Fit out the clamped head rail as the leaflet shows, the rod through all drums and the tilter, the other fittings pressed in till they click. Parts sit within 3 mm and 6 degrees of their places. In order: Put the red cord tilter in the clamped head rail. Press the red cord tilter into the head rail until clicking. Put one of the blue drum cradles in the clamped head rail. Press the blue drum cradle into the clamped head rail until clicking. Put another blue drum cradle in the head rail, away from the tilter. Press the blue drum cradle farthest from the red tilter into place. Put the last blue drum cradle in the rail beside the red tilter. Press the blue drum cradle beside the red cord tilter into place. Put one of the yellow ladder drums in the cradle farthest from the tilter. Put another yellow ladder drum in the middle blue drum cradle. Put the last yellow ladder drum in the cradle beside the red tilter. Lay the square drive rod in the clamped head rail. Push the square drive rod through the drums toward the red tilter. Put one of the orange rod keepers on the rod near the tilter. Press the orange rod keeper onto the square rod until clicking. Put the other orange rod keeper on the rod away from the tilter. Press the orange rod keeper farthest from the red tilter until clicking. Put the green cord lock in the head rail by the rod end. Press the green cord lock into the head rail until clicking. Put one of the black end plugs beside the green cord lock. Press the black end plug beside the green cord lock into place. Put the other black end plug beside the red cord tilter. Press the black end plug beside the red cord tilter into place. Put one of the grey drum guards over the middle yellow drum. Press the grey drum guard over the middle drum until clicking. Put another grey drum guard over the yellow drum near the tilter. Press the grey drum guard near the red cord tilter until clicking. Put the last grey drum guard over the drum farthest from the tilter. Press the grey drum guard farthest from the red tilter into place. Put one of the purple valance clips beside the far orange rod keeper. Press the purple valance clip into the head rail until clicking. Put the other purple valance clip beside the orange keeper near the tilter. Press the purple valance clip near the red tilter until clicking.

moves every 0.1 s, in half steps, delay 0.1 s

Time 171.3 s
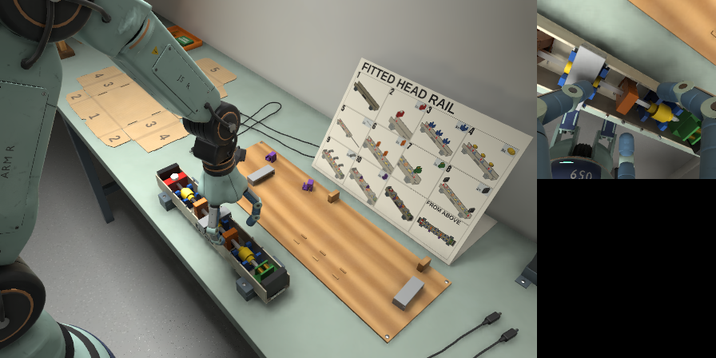C542 R476666403504600495564493423050t500463645i527515644m473516644e438535365

R514484574504502502500t500482502
R519494598508502506500
R521500607510500510500
R521502607515498511500
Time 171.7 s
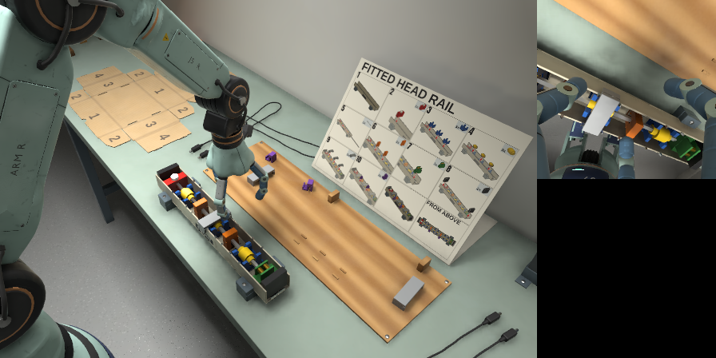C542 R480663422500600499564500423091t500446647i546527647m454527647e442541372

R521500607517498512500
R522500609516500510500
R522504609515500511500
R522514601515498511500
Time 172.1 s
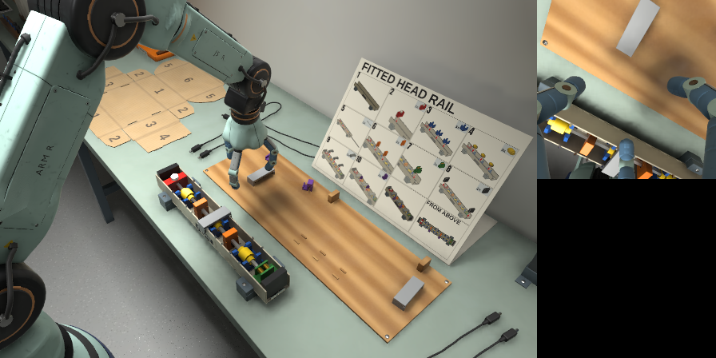C542 R483663444492599508564511424093t500445647i547527647m453527647e446548380

R520528593515498509500
R515542571514500507500
R509554542509500505500
R505546519505500503500
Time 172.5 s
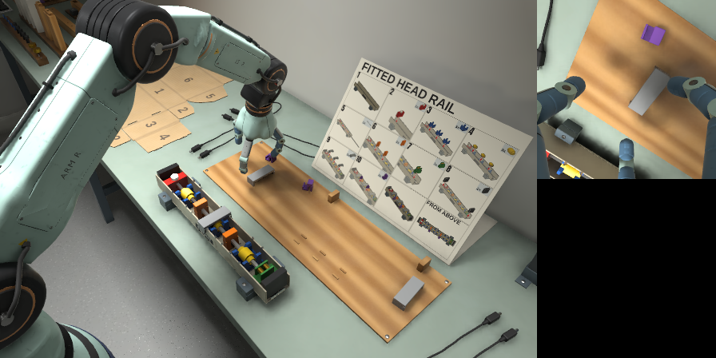C542 R486671462486598516563522426093t500445647i547527647m453527647e452562390

R502524506
hold
hold
hold
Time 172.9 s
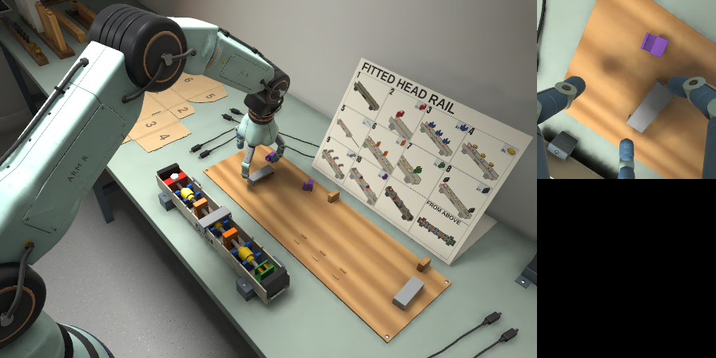C542 R487675463485597518563524426093t500445647i547527647m453527647e454567392

R502512499503502500500
R502524499
R502528499
R501524502
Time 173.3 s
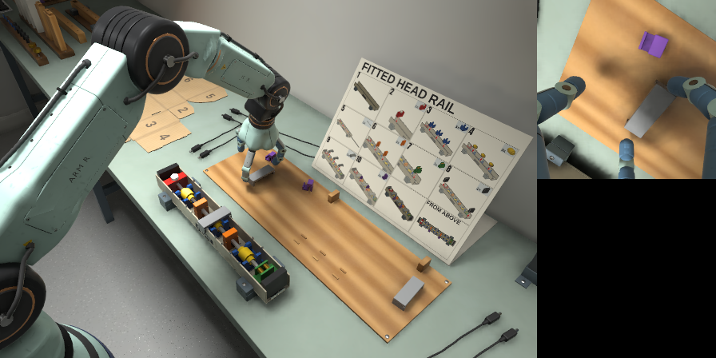C542 R487679463484597519562525426093t500445647i547527647m453527647e455568393

R500518500
R500512500
hold
hold
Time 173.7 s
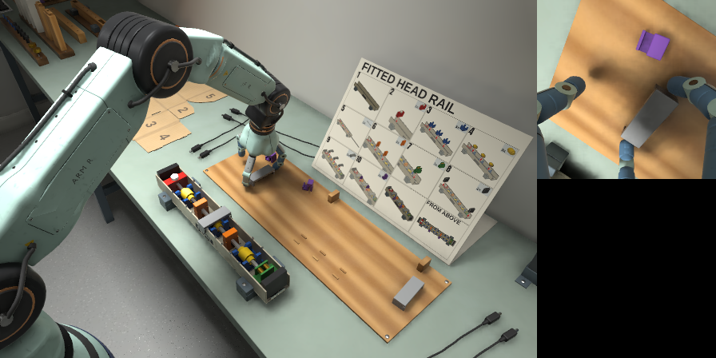C542 R487682463484597519562525426093t500445647i547527647m453527647e456570394

hold
Rt500505500i496498500m504498500
hold
Rt500505500i496498500
Rt500505500i496497500m504498500
Ri496497500m504497500
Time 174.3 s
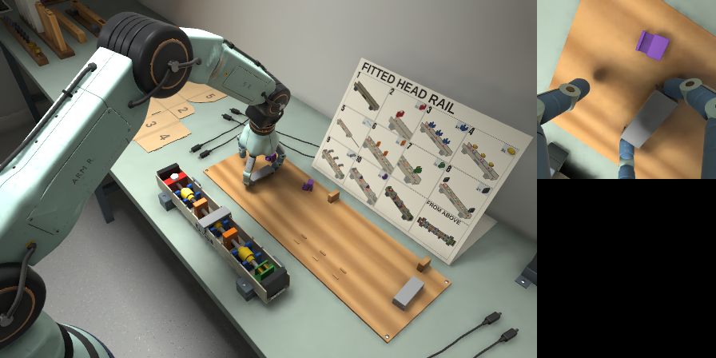C542 R487682463485597519562525426084t500451647i543525647m457525647e456570394

Rt500501500i498499500m502499500
Rt500504499i493496499m507496499
Rt500509498i486493497m514493497
Rt500512498i482491496m518490496
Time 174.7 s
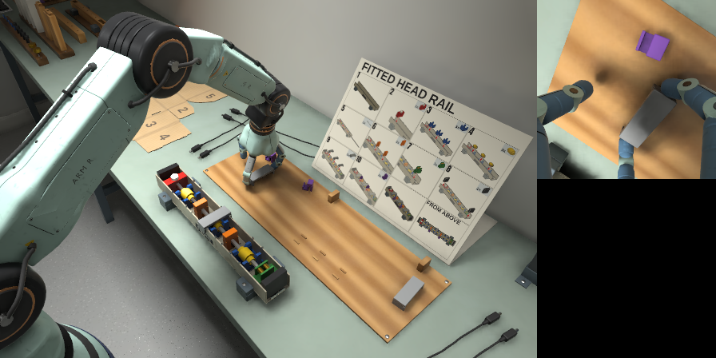C542 R487682463485597519562525426078t500455646i542523647m458523647e456570394

Rt500498501i498501500m502501500
R500498500i498504501
R500496500
R500488500t500497500i497503500m504503500
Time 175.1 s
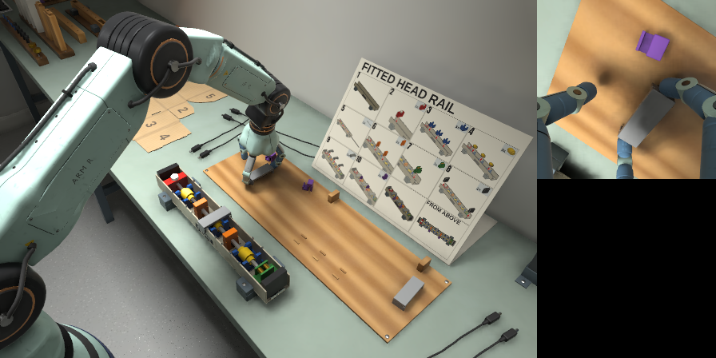C542 R487682463485597519562525426077t500456647i542522647m458522647e456570394

R500478500i496501500
R499470498m505501500
R499466498i495500500
R500472500i494499499m505499500
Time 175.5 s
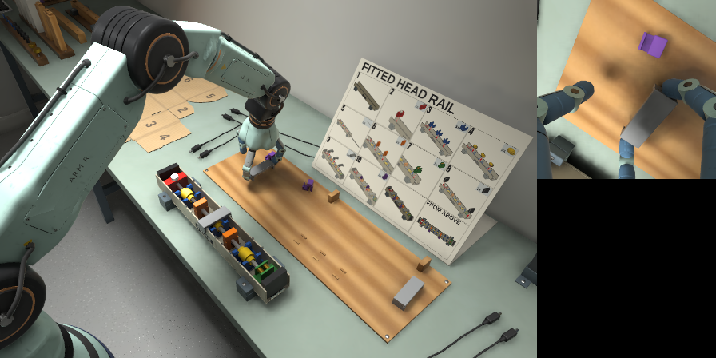C542 R487675463485597519563525426079t500454647i542525647m458525647e454567392

R500486500m506499500
Ri494499499m506498499
Ri494499499m507498499
Ri493498499m507497499
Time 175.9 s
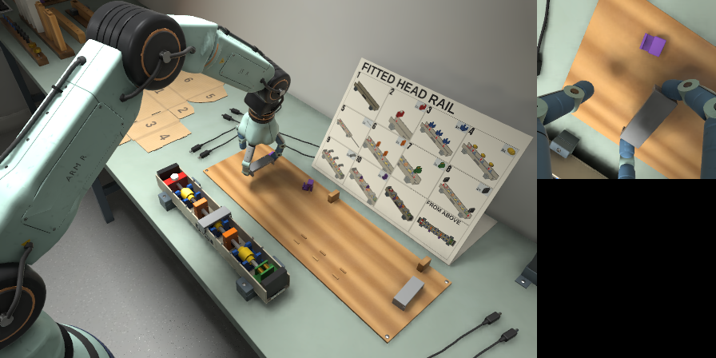C542 R487674463485597519562525426079t500454647i542524647m458524647e454566391

hold
R496486498i492498499m508498499
R488460495
R465446480i492498499
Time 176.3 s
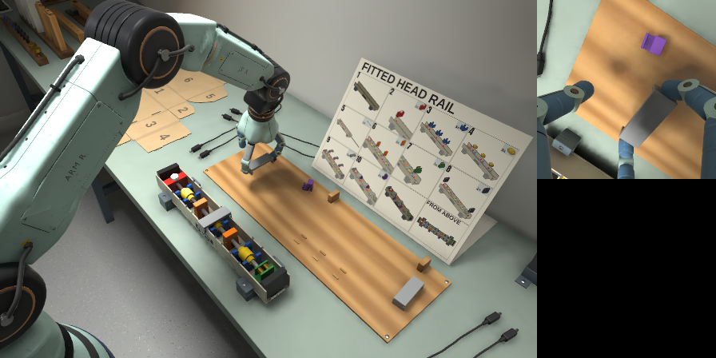C542 R487671463485597519562525426078t500454647i541524646m459523647e454565391

R434452461m509498499
R409470446499502498500i491497500
R396488440
R392498439499500498500i490497500m510498499
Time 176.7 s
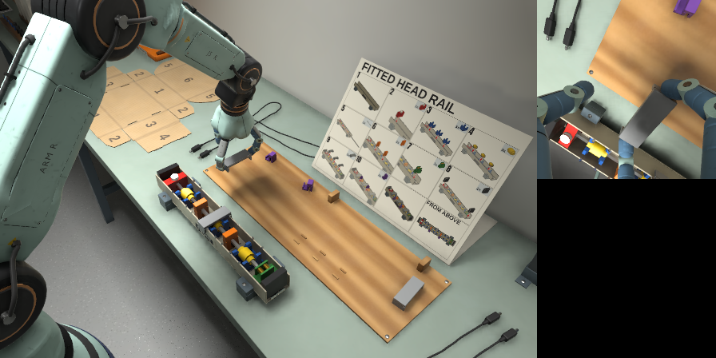C542 R471663453486597519562524425078t500454647i541523647m459523646e445551384

R394500437
R407504444i490498499
R429512458i489498499m511498499
R454512473
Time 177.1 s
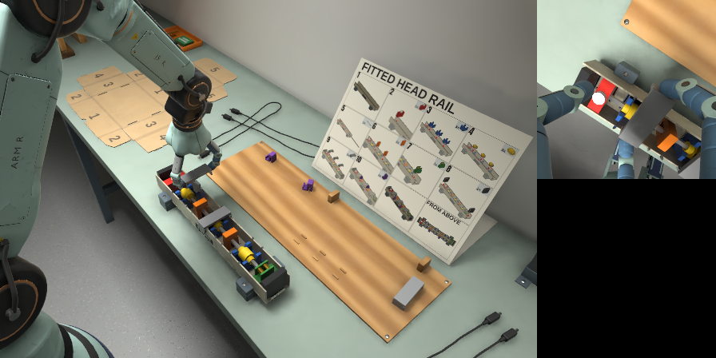C542 R448664439487597519562523425077t500454647i541522647m459523646e433538374

R480506488500500500500
Ri488499498m512497499
hold
R501500502
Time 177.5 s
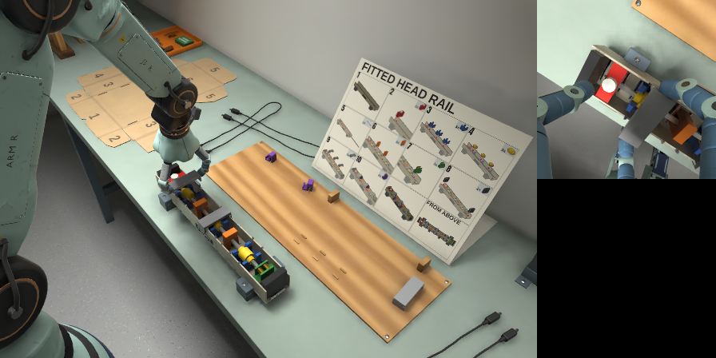C542 R445665438487597520562523425077t500454647i541522647m459523647e431538373

R501502502497500500500i488499498m513498499
R503508500496502498500
R503516500i487499498
R502528499m514498498
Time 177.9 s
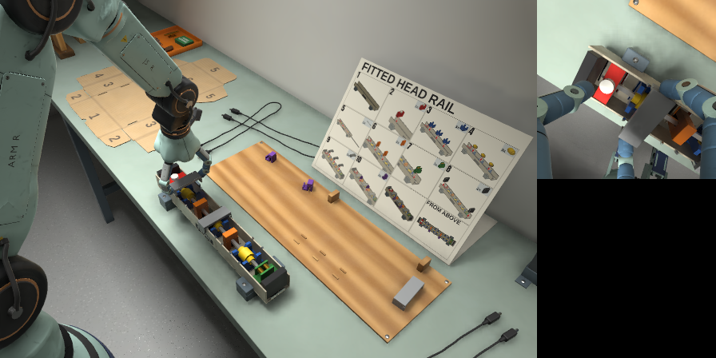C542 R446666438488598518562521424077t500454647i541522647m459523647e432538374

R499530498
R500524500
R500512500i487499498m515498498
Ri486499498
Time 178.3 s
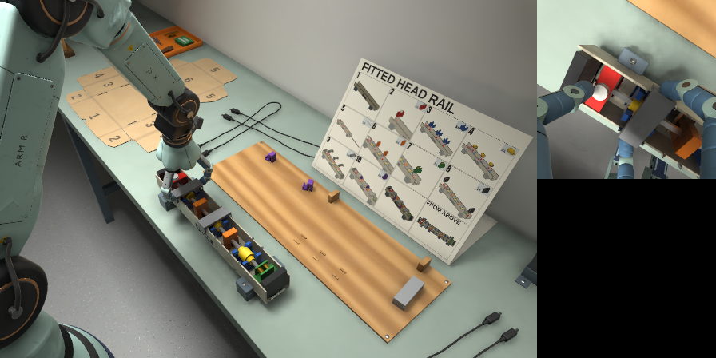C542 R446671438488598518562521424077t500454646i541523646m459523647e433541378

hold
Rm516498498
hold
Rt500488500i497505500m505505500
Ri498506500m503506500
R501502502i500507500m502507500
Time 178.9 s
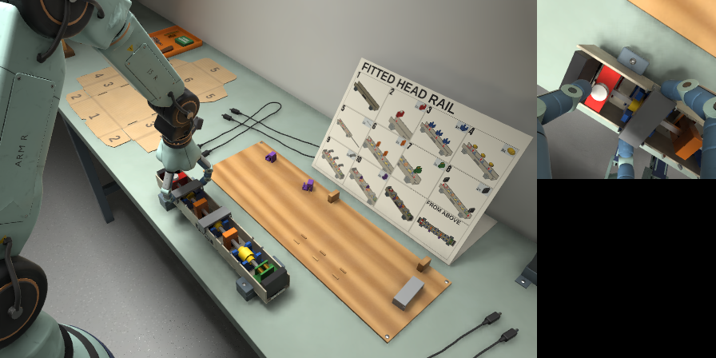C542 R445671438488598518562521424083t500449647i541524647m458524647e433541378

Rt500495500i501506500m501506500
Ri503505500m500505500
Ri503504500m499504500
Ri506500500m498503500
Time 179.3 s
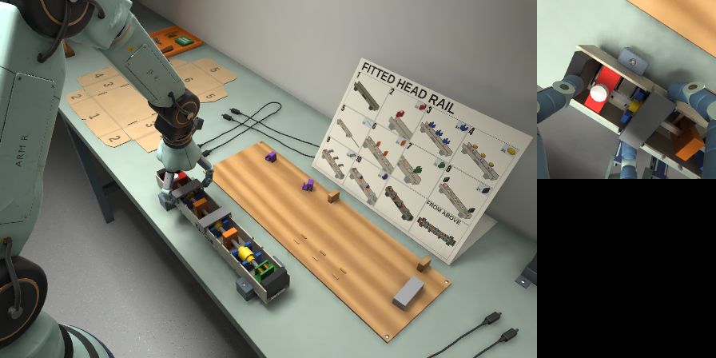C542 R446672438488598518562522424093t500443647i544532647m457530647e433541378

Ri506498500m497503499
Ri505497500m496500499
Rm495498500
R500490500t500499500m496497500
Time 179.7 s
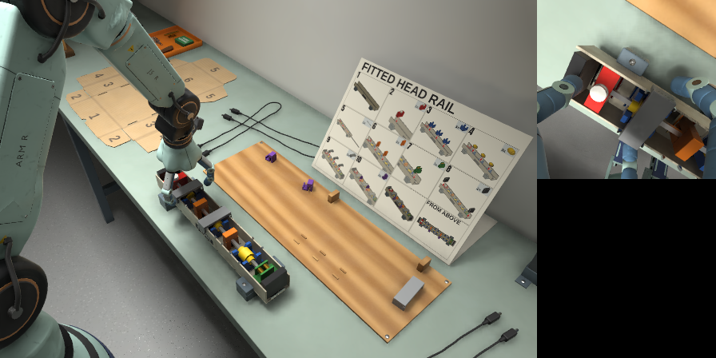C542 R446672438488598518562522424098t500443647i549529647m453531646e433541378

R500470500
R505460493495500497500
R516466479487500490500
R528482464477500485500
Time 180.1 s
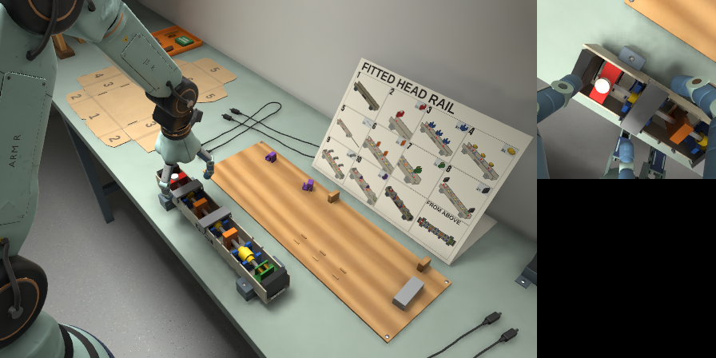C542 R447665436490598515562518424099t500442647i550529647m450529647e432538375

R537498451469500481500
R542510447471500480500
R539514453480502485500
R526514466488502492500
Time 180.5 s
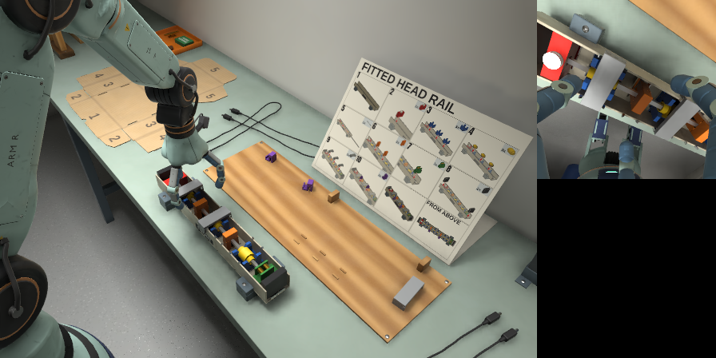C542 R456666425504600495563494422100t500442647i550529647m450529646e432538374

R513516484
R503518497
R500518500
R499524498
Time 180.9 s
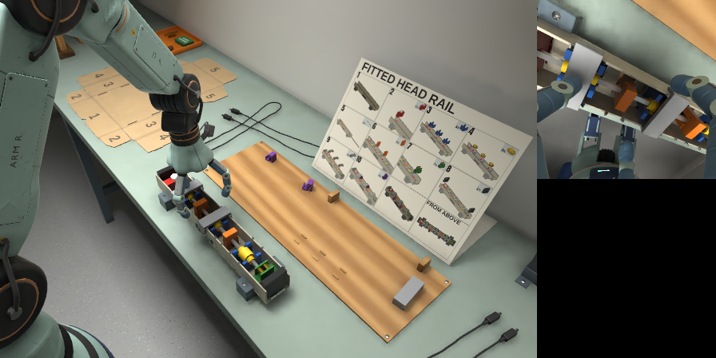C542 R458668423505600493562492422099t500443646i550529647m450529646e433539375

R499530498t500500501
R500534497
R500538497
R502538499
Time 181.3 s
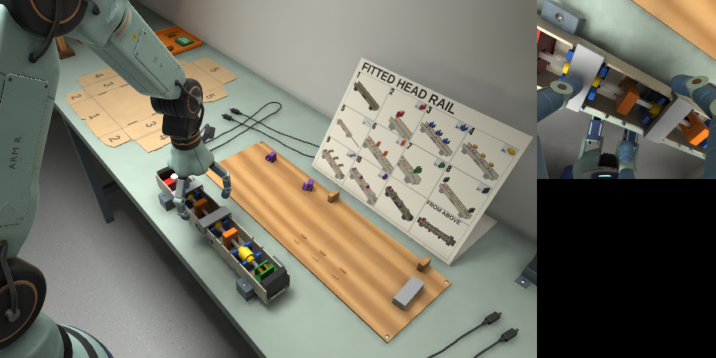C542 R458669423503600498563496422099t500443645i550529647m450529646e433539375

hold
Rt500498503
hold
hold
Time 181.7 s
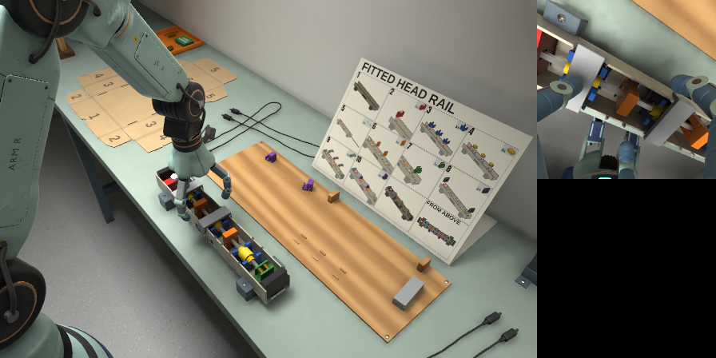C542 R458669423501600499563499422098t500444645i550529647m450529646e434539375

R500510500t500502502i496498500m504497500
R503488497t500511500i485492499m515491499
R515476493t500522498i474485496m527485496
R536470483493500495500t500525496i471483493m529483493
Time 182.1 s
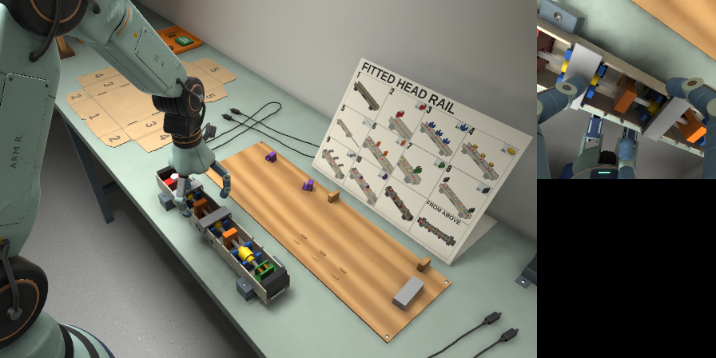C542 R459667422503600495563494422081t500450647i541524646m459524646e433539374

R567478468499498498500t500491501i510506501m489506501
R595490455503498503500
R609498449504498505500
R610500448505496506500
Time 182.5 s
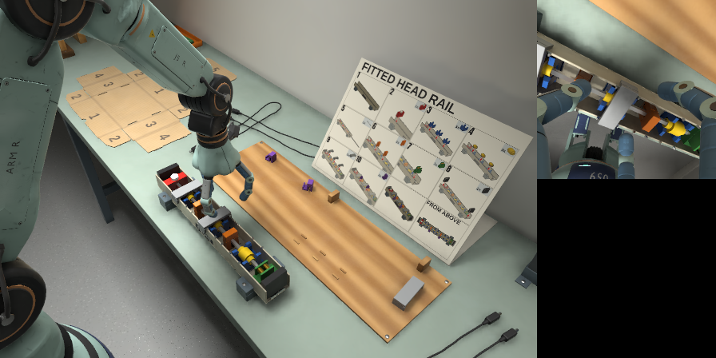C542 R475663415502600496564495423083t500449647i541524647m458524647e437537370

R612500447508496506500
R612500447508496506500m499501500
R612502447508496506500i501500500
R614502447508496506500
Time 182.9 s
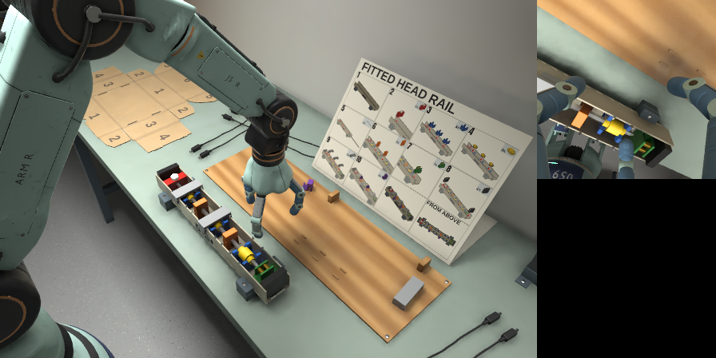C542 R499663403496600501566504425093t500445647i547527647m453527647e449541366

R614500447508496506500
R610500448508496506500
R610502448508498506500
R612502447509498505500
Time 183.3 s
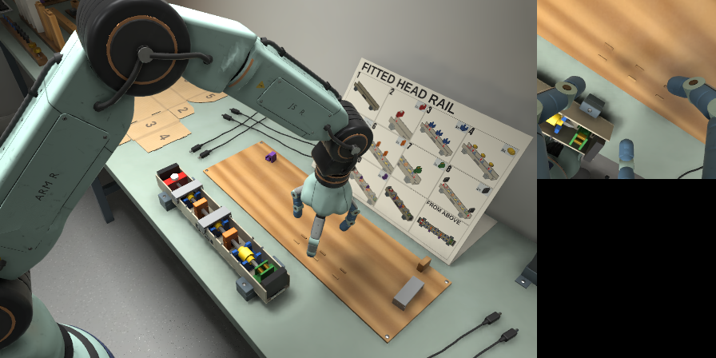C542 R524663392490599508568512427093t500445647i547527647m453527647e464549361

R612502447509496505500
R609504449507496505500
R604518453507498505500
R591534459505498503500
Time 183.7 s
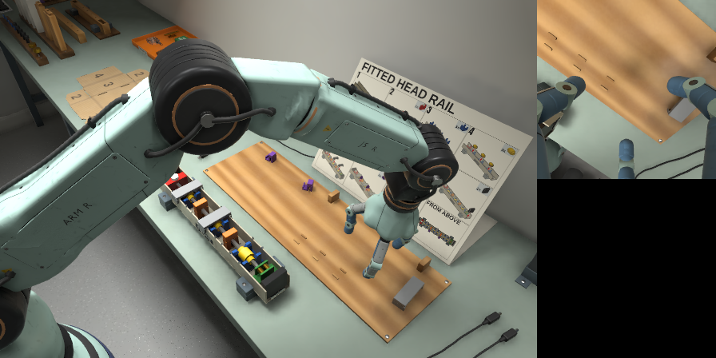C542 R549664381485598513569520430093t500445647i547527647m453527647e480563354

R562550472504498502500
R534556485503500500500
R513538494502500499500
hold
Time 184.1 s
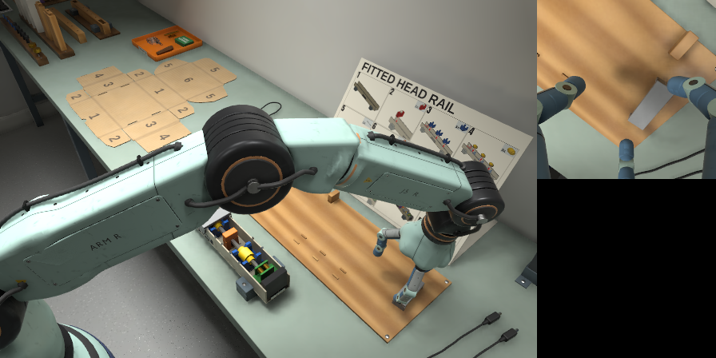C542 R561675375482597516569524432093t500445647i547527647m453527647e492583350

hold
hold
R500514500
R498526501502500499500
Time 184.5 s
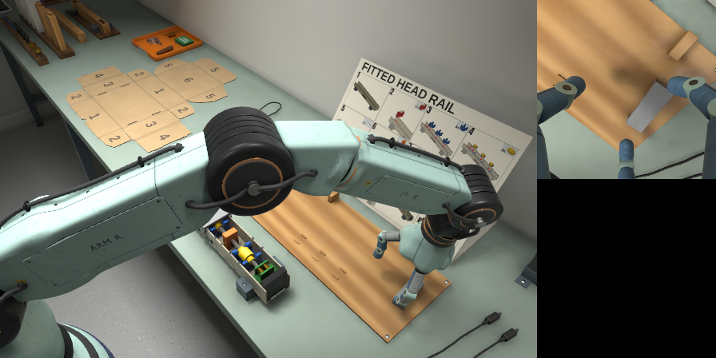C542 R561675375483597516569524432093t500445647i547527647m453527647e492583350

R498528501
R500524500
R500518500
R500512500
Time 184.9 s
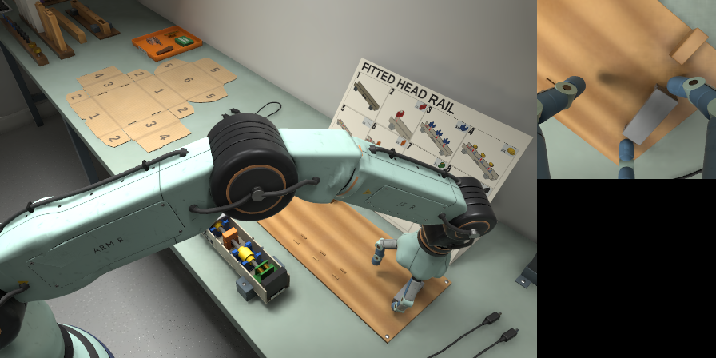C542 R561681375483597517569524432093t500445647i547527647m453527647e493585350

hold
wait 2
Rt500504500i496498500m504498500
hold
Ri496498500m504498500
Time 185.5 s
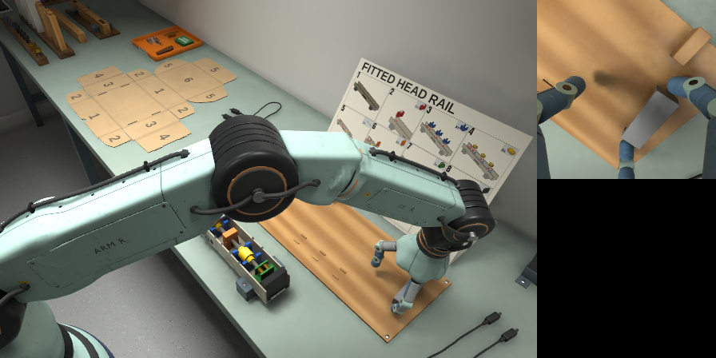C542 R561682375483597517569524432092t500446647i547527647m453527647e493586350

Rt500504500i496498500m504497500
Rt500504500i496498500m504497500
Rt500504500
Rt500501499
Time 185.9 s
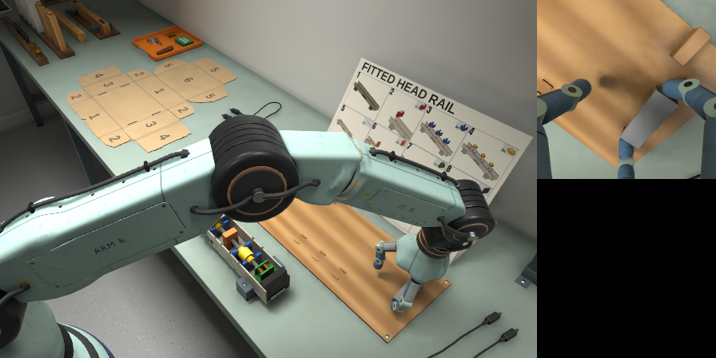C542 R561682375483597517569524432081t500452647i542524647m458524647e493586350

Rt500505499i491495499m509496499
Rt500509498i485492497m515492497
Rt500511498i482490496m518491496
Rt500497501i498502500m502502500
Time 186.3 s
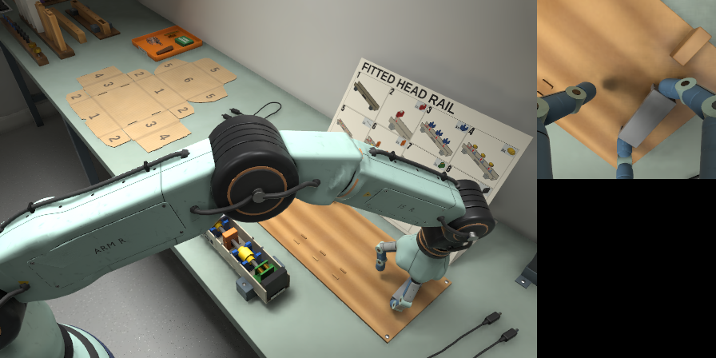C542 R561682375483597517569524432070t500461645i541519646m459519646e493586350

R500496500
R500488500t500493501
R500476500i497503500m503503500
R500468500i496502500m504502500
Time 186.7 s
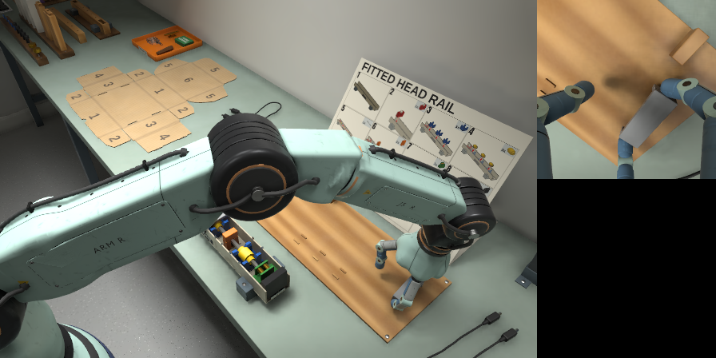C542 R560680375483597517569524432078t500455647i542523647m458523647e493585350

R500464500m505502500
R500474500i495500500
R500488500m505500500
Ri494498499m506499500
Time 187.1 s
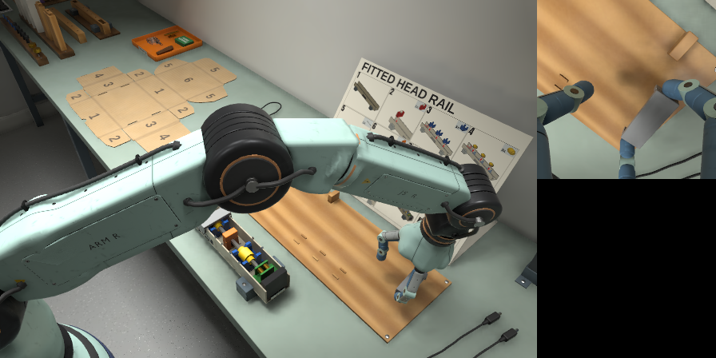C542 R560674375483597517569524432080t500454646i542525647m458525647e492582350

Rm506498499
Ri493498499
Ri493498499m507497499
hold
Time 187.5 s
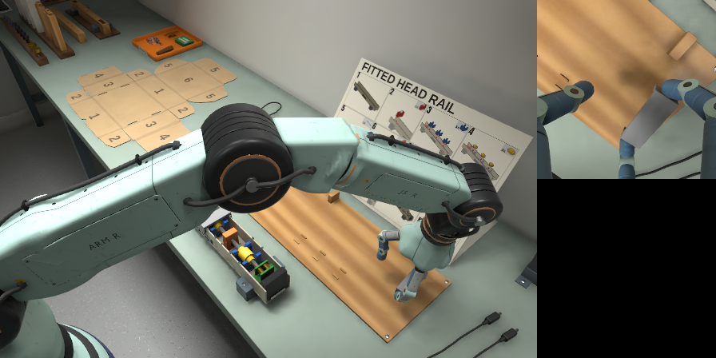C542 R560674375483597517569524432079t500454646i541524647m458525647e491582350

R497486500i493498499m508497499
R491462502500502500500i492498499
R469450507
R437452515500502500500m509498499
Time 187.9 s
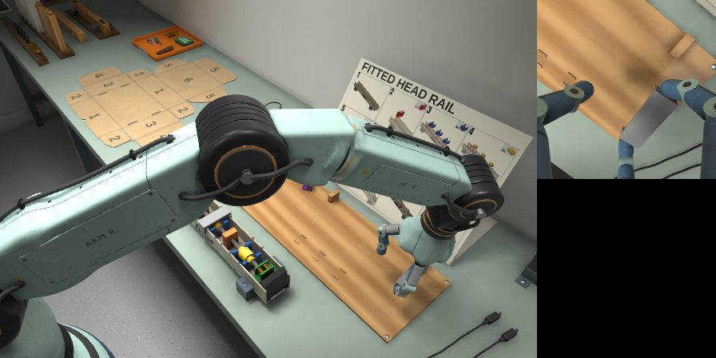C542 R558668376483597517569524431078t500454646i541523646m458523646e488575350

R411464521500504500500i491498499
R395482524m510498499
R390494526498504501500
R388500528498504501500m511498499
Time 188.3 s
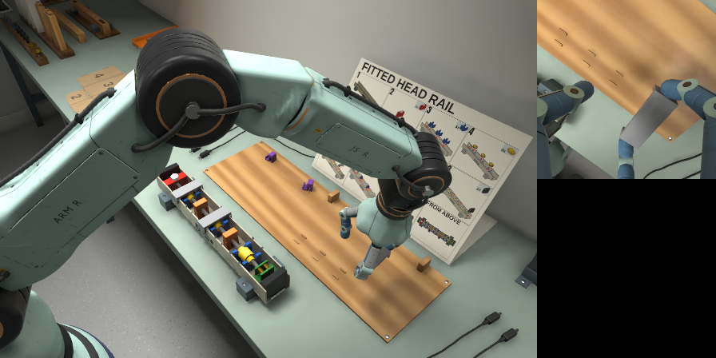C542 R539663380485597518567523430078t500454646i541523646m459523646e478559352

R388500528501504502500i490497499
R387500526501506502500
R387500526500506500500
R385500527498504501500i489498499m511498499
